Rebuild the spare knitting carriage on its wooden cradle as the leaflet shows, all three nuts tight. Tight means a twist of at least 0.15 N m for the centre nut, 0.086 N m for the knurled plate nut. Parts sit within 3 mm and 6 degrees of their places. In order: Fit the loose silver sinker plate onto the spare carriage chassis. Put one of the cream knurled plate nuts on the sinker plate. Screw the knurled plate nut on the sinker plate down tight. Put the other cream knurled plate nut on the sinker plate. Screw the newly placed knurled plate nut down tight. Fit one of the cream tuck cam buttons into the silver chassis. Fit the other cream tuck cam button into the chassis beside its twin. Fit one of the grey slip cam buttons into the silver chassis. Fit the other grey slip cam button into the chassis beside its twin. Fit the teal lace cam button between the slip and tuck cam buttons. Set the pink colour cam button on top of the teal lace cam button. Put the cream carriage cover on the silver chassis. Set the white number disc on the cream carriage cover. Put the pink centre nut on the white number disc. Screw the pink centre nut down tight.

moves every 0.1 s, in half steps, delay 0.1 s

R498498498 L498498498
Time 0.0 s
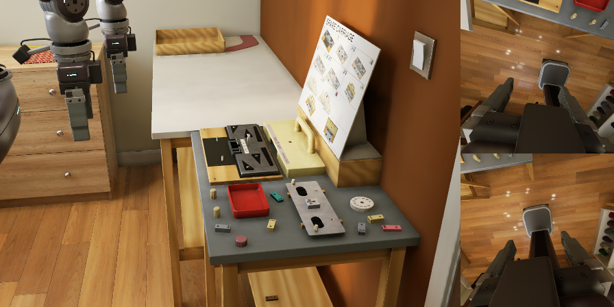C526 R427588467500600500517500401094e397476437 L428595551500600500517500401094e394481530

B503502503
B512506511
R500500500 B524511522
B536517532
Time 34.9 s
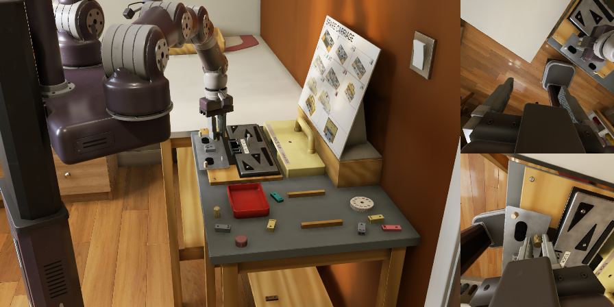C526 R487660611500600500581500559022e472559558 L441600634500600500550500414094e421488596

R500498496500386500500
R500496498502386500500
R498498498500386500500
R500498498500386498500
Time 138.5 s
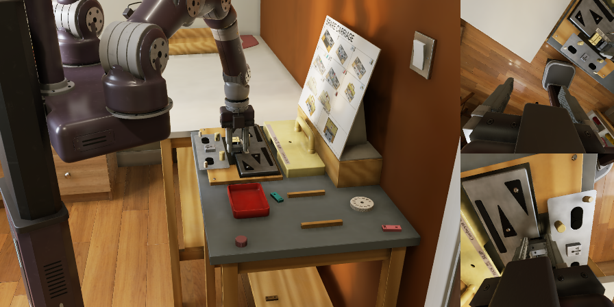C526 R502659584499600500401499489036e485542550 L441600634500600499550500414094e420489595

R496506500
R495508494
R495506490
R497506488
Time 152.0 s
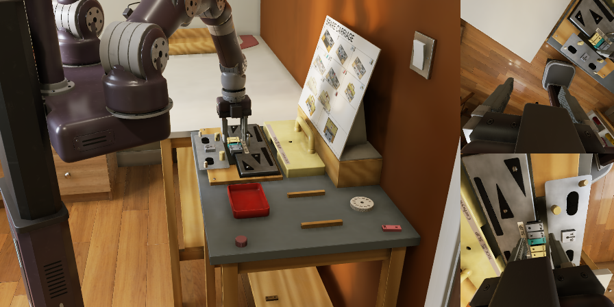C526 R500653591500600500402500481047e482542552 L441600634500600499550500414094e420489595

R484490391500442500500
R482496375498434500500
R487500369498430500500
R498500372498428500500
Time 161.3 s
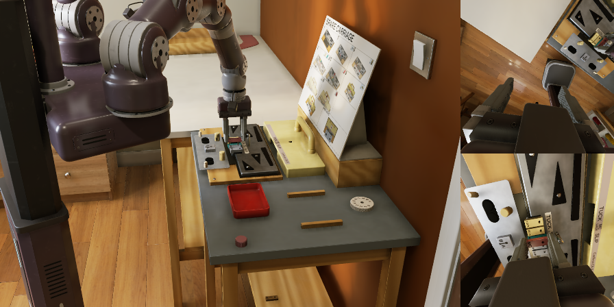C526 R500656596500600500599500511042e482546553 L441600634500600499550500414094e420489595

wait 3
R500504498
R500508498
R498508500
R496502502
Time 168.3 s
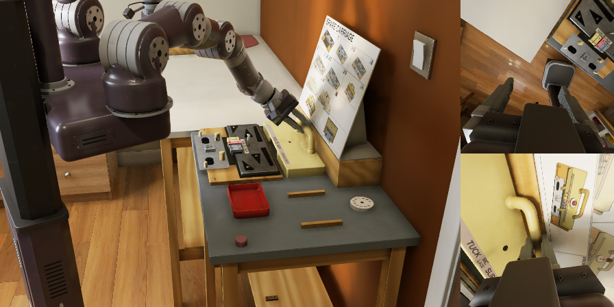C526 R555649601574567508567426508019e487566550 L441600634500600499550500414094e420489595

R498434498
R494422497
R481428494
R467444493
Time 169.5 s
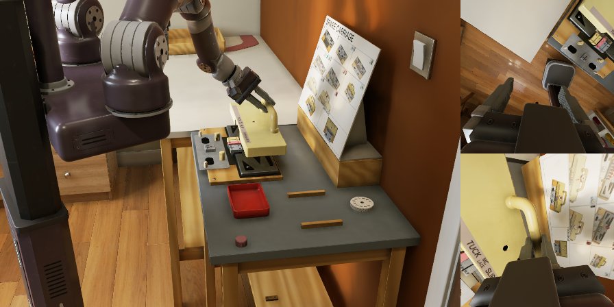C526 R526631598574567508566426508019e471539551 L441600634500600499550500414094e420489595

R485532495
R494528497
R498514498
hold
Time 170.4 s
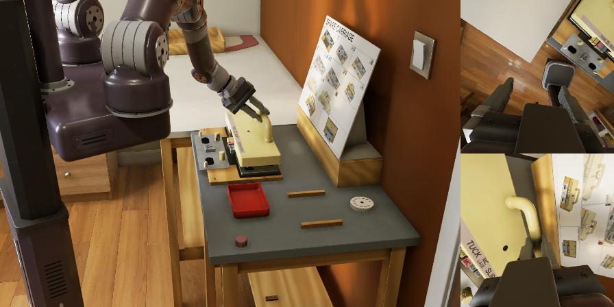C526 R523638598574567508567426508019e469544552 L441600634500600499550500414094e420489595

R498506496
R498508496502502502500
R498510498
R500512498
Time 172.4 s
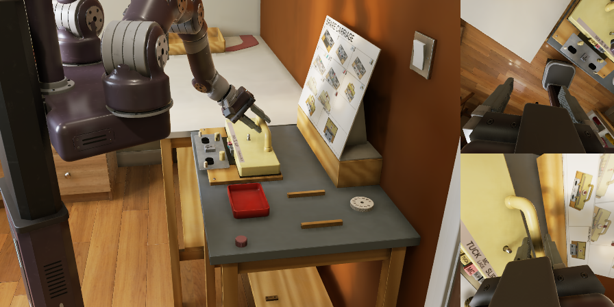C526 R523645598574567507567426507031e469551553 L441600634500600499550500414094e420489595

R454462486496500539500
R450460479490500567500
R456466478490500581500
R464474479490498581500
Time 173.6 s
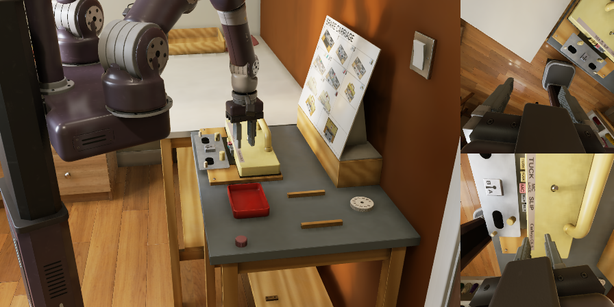C526 R507650570500600500594500534031e489530543 L441600634500600499550500414094e420489595

R584518416498464500500
R601506418498464498500
R607500421500464498500
R609498423500464498500
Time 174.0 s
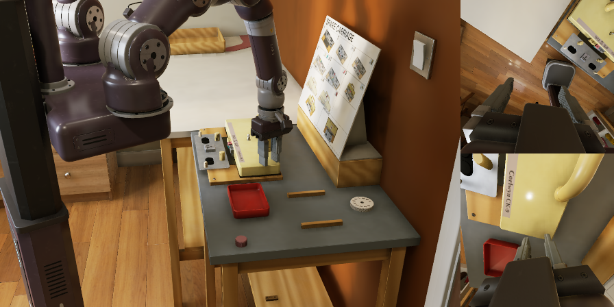C526 R525654552499600500583501556031e502532534 L441600634500600499550500414094e420489595

R611496423500464498500
R613496425498464498500
R611496425498464498500
R611496425500466498500
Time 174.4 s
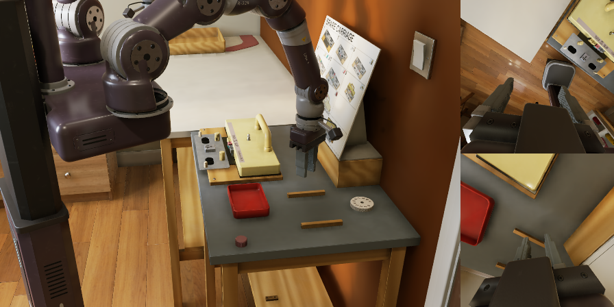C526 R551654535499600500562501578031e518537517 L441600634500600500550500414094e420489595

R604496430500468498500
R592498435498470498500
R577500446498474496500
R562502458500480496500
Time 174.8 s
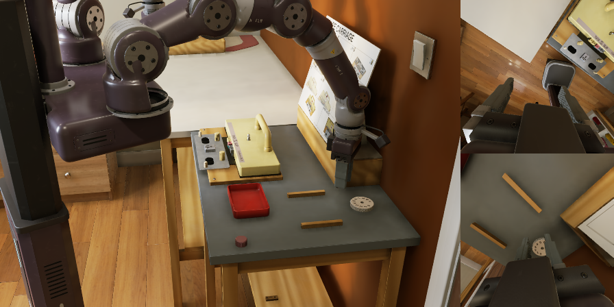C526 R568654522499600500546501589031e524543509 L441599634500600500550500414094e420489595

R542506474500488498500
R523510486500492498500
R509506493
hold
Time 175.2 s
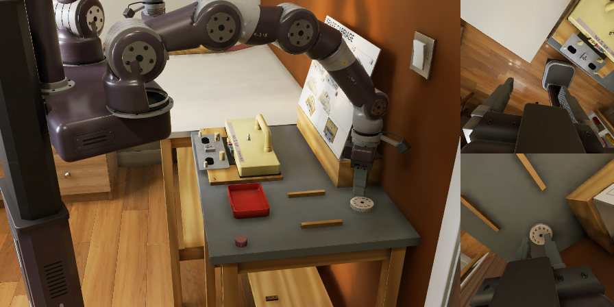C526 R576656517500600500538500593031e527550504 L441599634500600500550500414094e420489595

hold
R498498500
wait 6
R498498500
hold
hold
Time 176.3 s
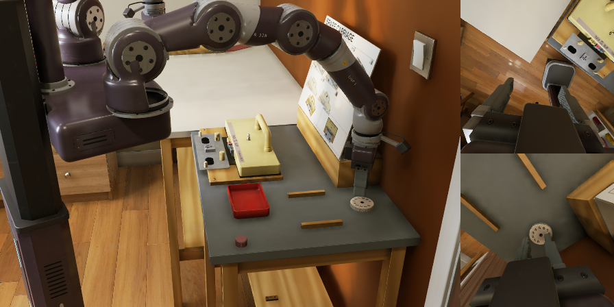C526 R576656517500600500538500593031e527550504 L441599634500600500550500414094e420489595

hold
R498508498500500500540
R496518496500500500540
R495526494500500500540
R496526496500500500521
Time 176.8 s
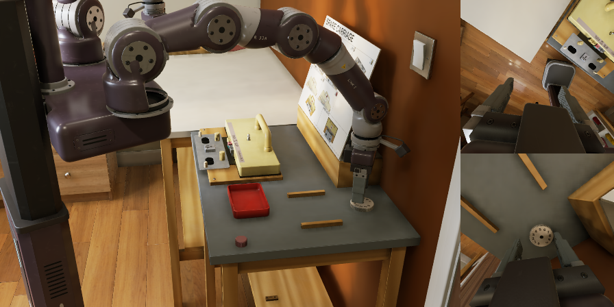C526 R575659517500600500538500593071e527552504 L441599634500600500550500414094e420489595

R498524498
R498524498
R498522498
R498518498
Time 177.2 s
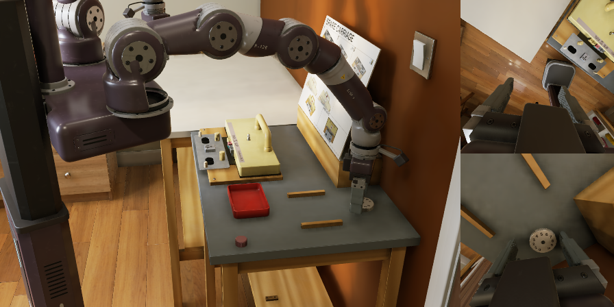C526 R575664517500600500538500593088e527557504 L441599634500600500550500414094e420489595

R498510498
hold
hold
hold
R498498500500500500464
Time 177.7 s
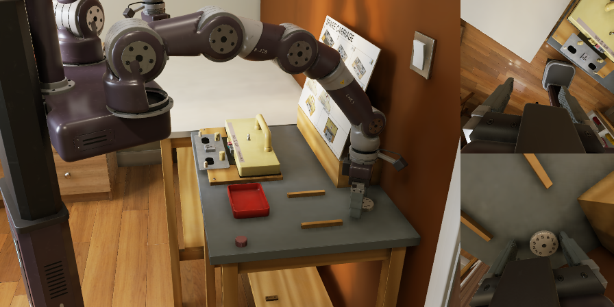C526 R575667517500600500538500593088e527560504 L441599634500600500550500414094e420489595

hold
hold
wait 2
R500498498500500500492
R500486498
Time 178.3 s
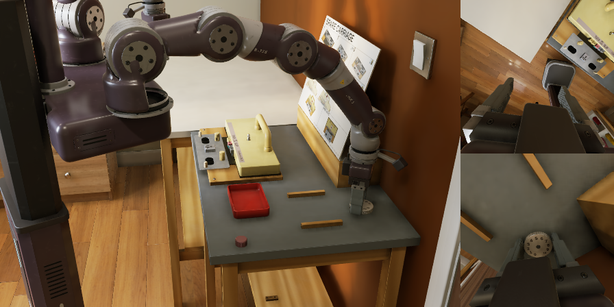C526 R575667517500600500538500593057e527560504 L441599634500600500550500414094e420489595

R498468498
R494448503500504500500
R485434507500510500500
R471436517500520500500
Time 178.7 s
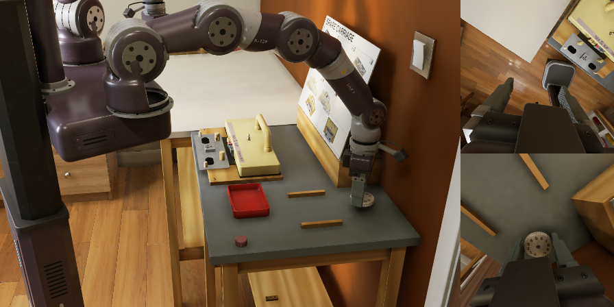C526 R575659517500600500540500592057e527554504 L441599634500600500550500414094e420489595

R458450528500530502500
R438472540500546502500
R417486556500562502500
R402496566500574500500
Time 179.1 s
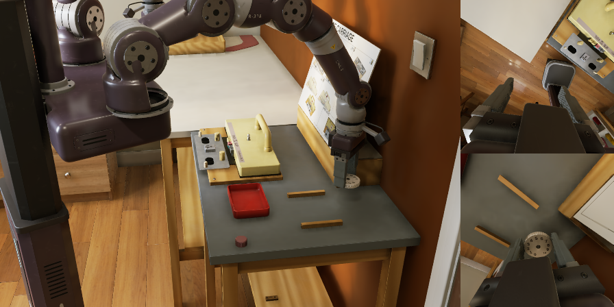C526 R565651524500600500563500578057e523540508 L441599634500600500550500414094e420489595

R392498573502580502500
R390500573502582502500
R389498575502584502500
R389498575500584502500
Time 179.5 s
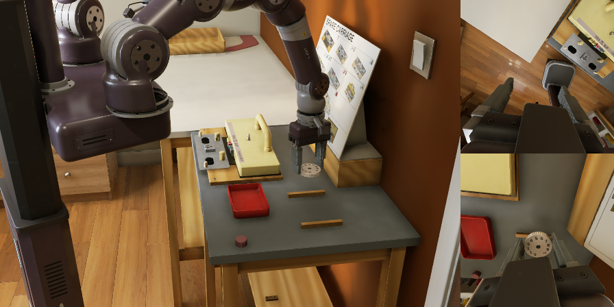C526 R543651539501600500595500531057e514533519 L441600634500600500550500414094e420489595

R389500575500584502500
R389500575502584502500
R393498577502584502500
R403496582502586502500
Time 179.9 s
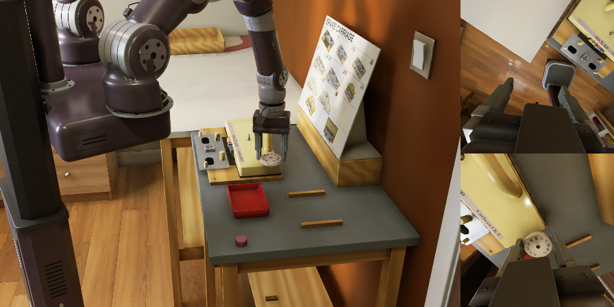C526 R521650555501600499596499471057e501530533 L441600634500600500550500414094e420489595

R424494588502584502500
R450490591502582502500
R477486595502578502500
R501482596502572502500
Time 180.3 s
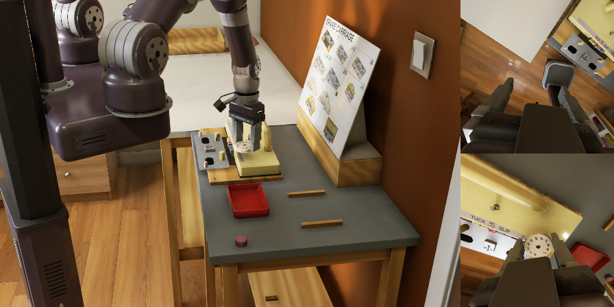C526 R508649574500600499562499422057e489531543 L441600634500600500550500414094e420489595

R519482593502566500500
R526486582502558500500
R524496566502546500500
R516506543502530500500
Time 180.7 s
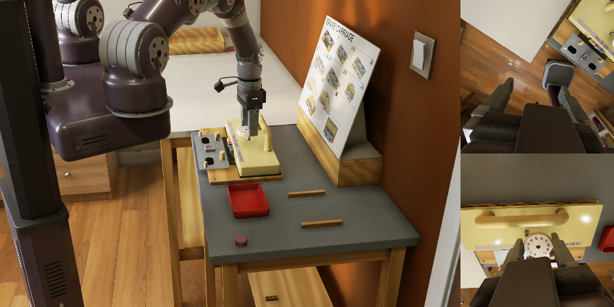C526 R512647594499600499518499402057e488541550 L441600634500600500550500414094e420489595

R508516521502516498500
R503514508
R500508500
R500500498502500500500
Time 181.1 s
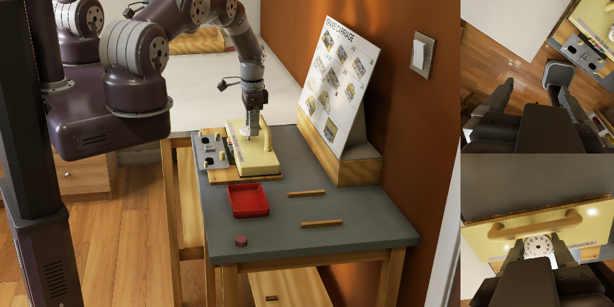C526 R514649597500600499511499401057e488546551 L441600634500600500550500414094e420489595

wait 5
R500498496
hold
hold
hold
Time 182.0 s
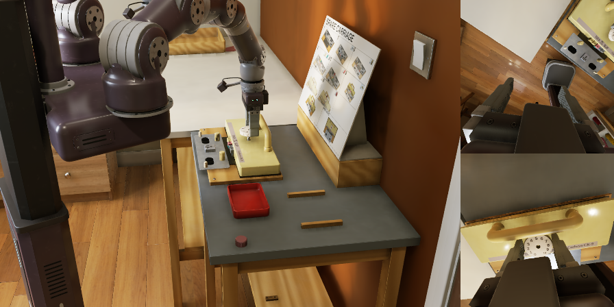C526 R514649597500600500511500401057e488546551 L441600634500600499550500414094e420489595

R500502498
R498506496
R498508496500498500500
R498510496
R500512498
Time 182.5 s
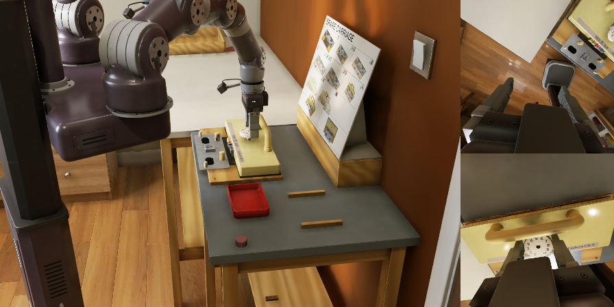C526 R514651597500600500511500401057e488547551 L441600634500600499550500414094e420489595

R500518496
R500516498
R500516496
R500510498
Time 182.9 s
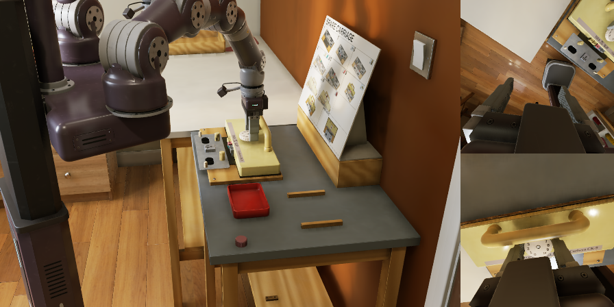C526 R513654597500600500512500401057e488550551 L441600634500600500550500414094e420489595

hold
hold
R500498496
R500498496500500500510
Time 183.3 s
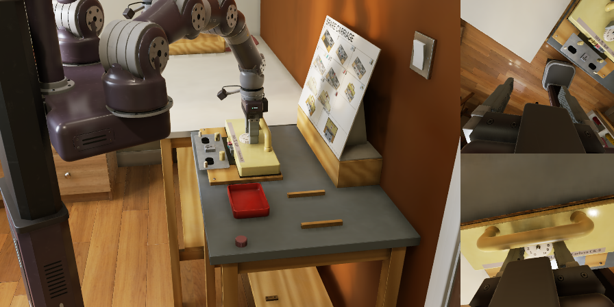C526 R513656597500600500512500401057e488552551 L441600634500600499550500414094e420489595

R500498496500500500508
R500494498
R500480496
R501464490
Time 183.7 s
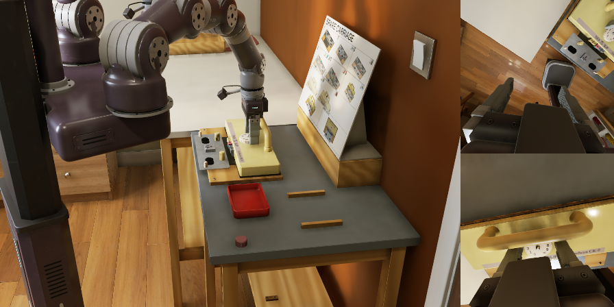C526 R513655597500600500512500401065e488551551 L441600634500600499550500414094e420489595

R503462474500498500500
R506470455
R511484429500494500500
R517494406500492500500
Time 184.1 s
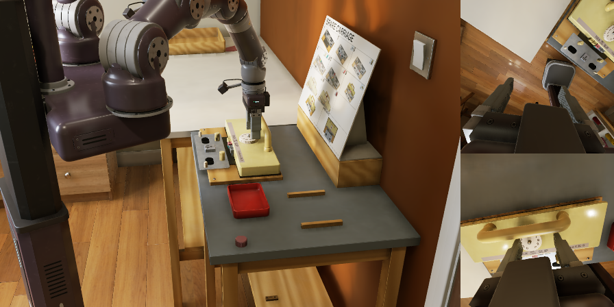C526 R514648590500600500513500401065e489542549 L441600634500600499550500414094e420489595

R519498384500492500500
R520498372498490500500
R521498367498490500500
R523500365498490500500
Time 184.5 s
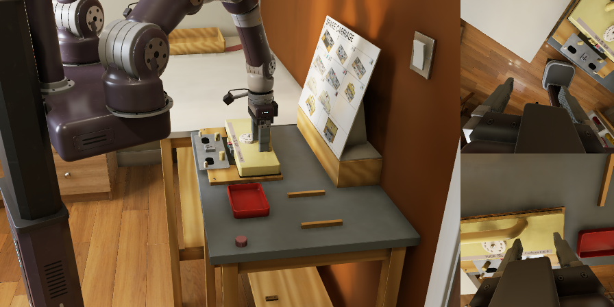C526 R518648567500600500520500402065e495531540 L441600634500600499550500414094e420489595

R523500365498490500500
R521500367498488500500
R521500365498488500500
R517500364498490500500
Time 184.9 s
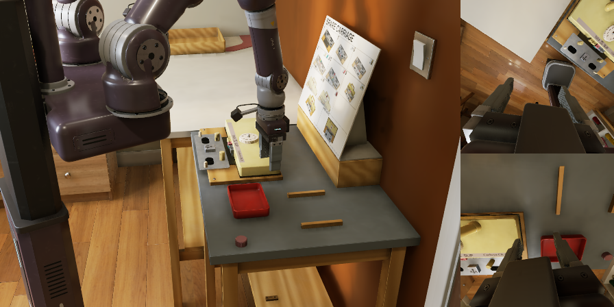C526 R523648536500600500529501404065e505524522 L441600634500600499550500414094e420489595

R503500365498490498500
R487500367498488498500
R466500373498488500500
R448500378500488500500
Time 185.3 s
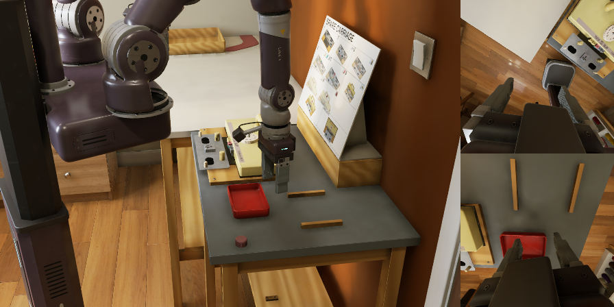C526 R519648509500600500536500407065e511521506 L441600634500600499550500414094e420489595

R437498391500490500500
R433498404498490500500
R438500420498492500500
R448506435498494500500
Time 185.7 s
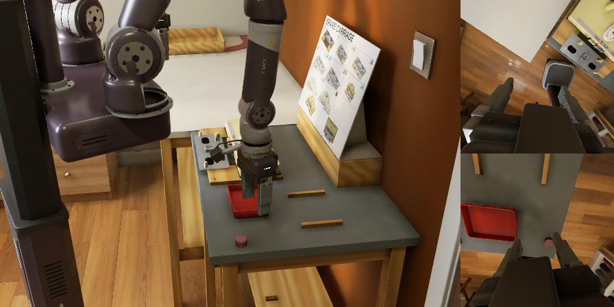C526 R507648491500600501542501409065e507520492 L441599634500600499550500414094e420489595

R463518453498496500500
R475532468
R488534483498498500500
R495530494
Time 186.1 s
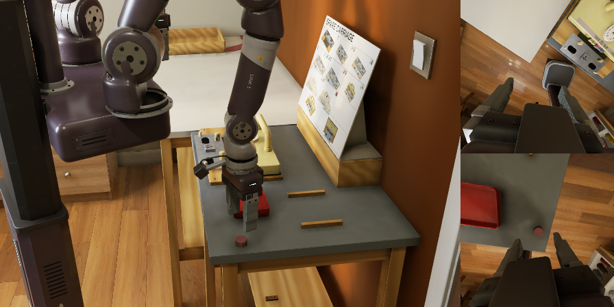C526 R500653482500600501544501410065e508524483 L441599634500600500550500414094e420489595

R498516498
Re553516505
Re551510505
R500500500
R500500500
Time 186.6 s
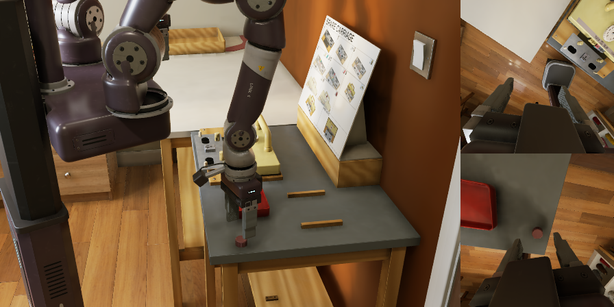C526 R500656482500600500545500411065e509529482 L441599634500600500550500414094e420489595

hold
hold
R500516498500500500473
R502532498
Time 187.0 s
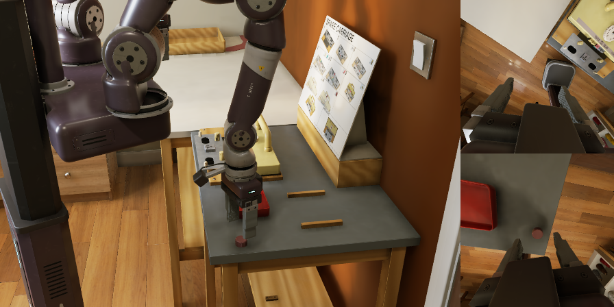C526 R500657482500600500545500411063e510530482 L441599634500600500550500414094e420489595

R502538500
R502536500
R500530500
R498522498
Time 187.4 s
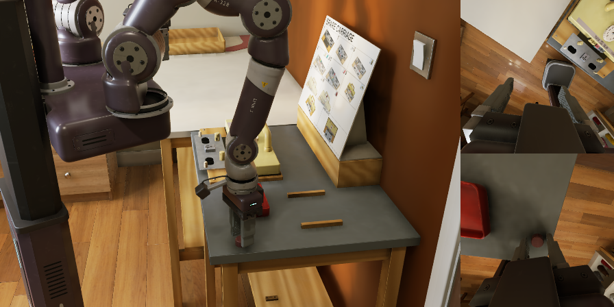C526 R500665482500600500545500411038e512538482 L441599634500600500550500414094e420489595

R498510498
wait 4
R498500500
hold
hold
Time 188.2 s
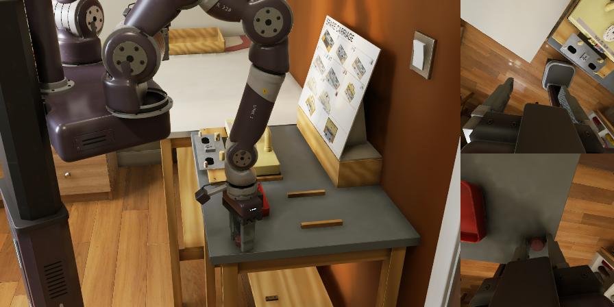C526 R500667482500600500545500411038e513540482 L441599634500600500550500414094e420489595

hold
R498498500500500500484
hold
hold
hold
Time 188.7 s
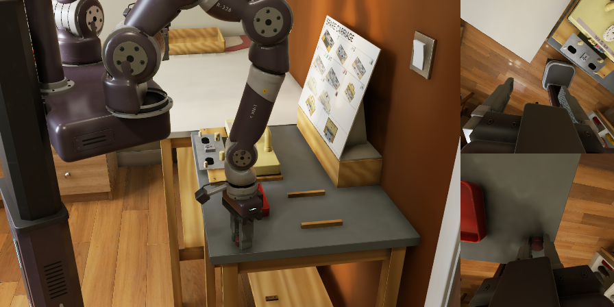C526 R500666482500600500545500411026e513540483 L441599634500600500550500414094e420489595

R498490500500500500493
R498470502500498500504
R499456512500488500500
R501452530500474500500
R503458556500452500500
